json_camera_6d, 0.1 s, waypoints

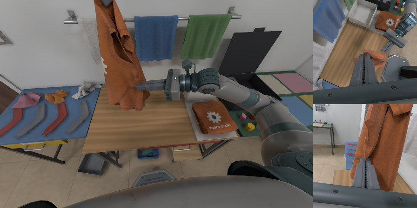R -70 -73 457, -95 2 30, 18 -77 61, 3. L -136 -280 291, 39 37 84, 58 61 -54, 3. Base. Camera 686, 0 -61 -79
{"right": {"position": [-0.070, -0.073, 0.457], "rotation": [-0.244, -0.633, -0.735, 0.177, -0.774, 0.608], "gripper": 0.003}, "left": {"position": [-0.136, -0.280, 0.291], "rotation": [0.712, -0.702, -0.020, 0.582, 0.606, -0.542], "gripper": 0.003}, "base": [0.000, 0.000, 0.000]}

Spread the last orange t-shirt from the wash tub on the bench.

{"right": {"position": [-0.042, -0.090, 0.449], "rotation": [-0.402, -0.634, -0.661, 0.220, -0.768, 0.602], "gripper": 0.000}, "left": {"position": [-0.126, -0.297, 0.300], "rotation": [0.621, -0.783, 0.009, 0.680, 0.533, -0.503], "gripper": 0.003}, "base": [0.000, 0.000, 0.000]}
